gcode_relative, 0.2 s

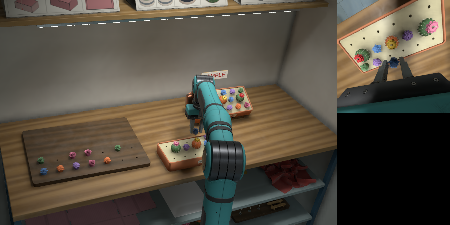R 722 -129 108, 0 1 -100, -1 100 1, 32. Base. Camera -756 440 1190, 81 -24 -54, -22 -97 10

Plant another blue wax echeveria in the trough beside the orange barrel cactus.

G91 G1 X0.2 Y-3.4 Z-14.3 A0.0 B0.0 C0.0 S28.7
